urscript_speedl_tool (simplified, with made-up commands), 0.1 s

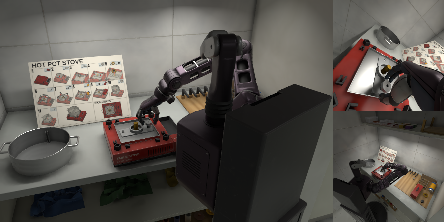R -67 551 939, 1 100 0, -100 1 3, 34, tips 12 16 104, 19 62 105, 5 63 105, -9 34 55, -18 33 50. Base. Camera 643, 0 47 88, 100 -1 0

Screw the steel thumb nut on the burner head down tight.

speedl(in_tool([-0.003, 0.003, 0.003, -0.03, -0.02, -1.54]), a=5)
rq_move(147)
set_thumb([0.000, 0.000, 0.000])
set_index([0.000, 0.000, 0.000])
set_middle([0.000, 0.000, 0.000])
set_ring([0.000, 0.000, 0.000])
set_little([0.000, 0.000, 0.000])
set_base([0.000, 0.000, 0.00])
